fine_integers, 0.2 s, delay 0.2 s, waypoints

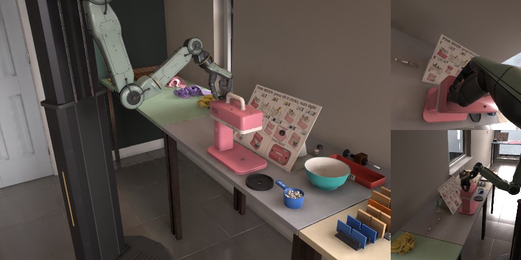R 343 426 1072, 0 -1 -100, 79 61 0, 12, tips 23 34 149, 21 78 149, 8 53 78, -13 51 69. Base. Camera 1037 -950 1549, -48 79 -39, 86 51 -3
34347,42558,107171,13782,28178,-74,1197,2280,3423,14863,2061,7750,14920,822,5310,7765,-1330,5062,6931,0,0,0

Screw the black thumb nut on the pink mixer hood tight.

34308,42688,107028,5127,30967,-25,1509,2279,3214,14861,2059,7764,14913,822,5361,8068,-1330,4912,7231,-1,-1,-11
